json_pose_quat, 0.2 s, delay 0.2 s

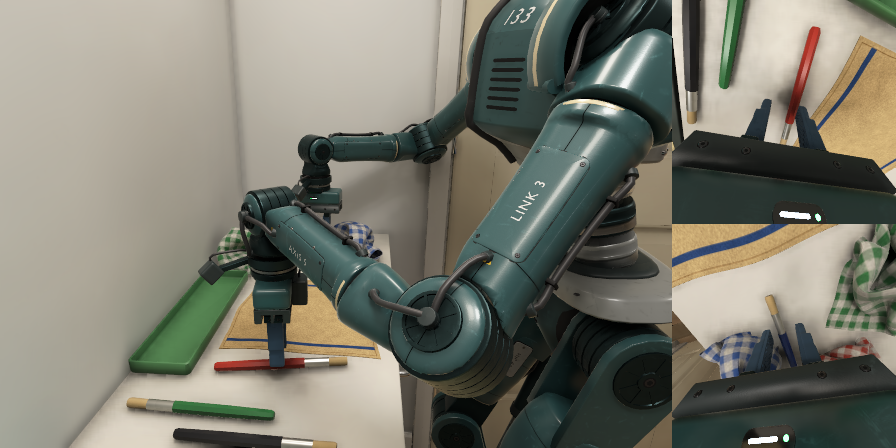R 437 -265 839, 0 1 -100, 100 -6 0, 32. L 429 146 826, 0 1 -100, 16 -99 -1, 35. Base. Camera 278 697 1208, 11 -94 -32, -99 -12 0
{"right": {"position": [0.437, -0.265, 0.839], "rotation": [0.004, -0.727, -0.686, -0.003], "gripper": 0.032}, "left": {"position": [0.429, 0.146, 0.826], "rotation": [0.004, -0.997, -0.081, 0.001], "gripper": 0.035}, "base": [0.000, 0.000, 0.000]}

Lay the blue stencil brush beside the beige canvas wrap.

{"right": {"position": [0.437, -0.264, 0.839], "rotation": [0.004, -0.728, -0.685, -0.003]}, "left": {"position": [0.427, 0.145, 0.827], "rotation": [0.004, -0.997, -0.080, 0.001]}, "base": [0.000, 0.000, -0.002]}
